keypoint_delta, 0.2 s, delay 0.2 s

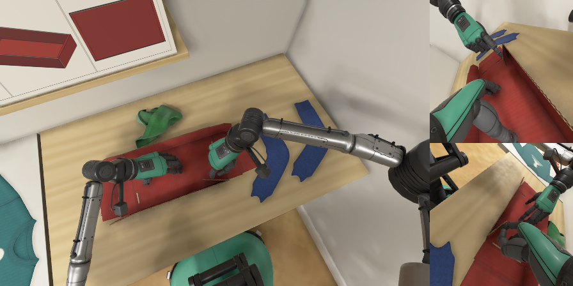R 43 615 176, 26 96 9, -90 28 -34, 0, tips 33 78 95, 28 109 122, 6 40 64, -10 38 59, -22 37 55. L -171 661 151, 2 100 2, -93 3 -38, 96, tips 15 11 122, 21 -106 124, 4 -106 125, -13 -107 122, -28 -103 103. Base. Camera 676, 0 93 38, 100 0 0

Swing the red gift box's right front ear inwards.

R500502502499500499499500499t500501500i501502499m500500501r500500500l501500501 L500518501503496496488502488t497497501m501507502l500499499 B500500500
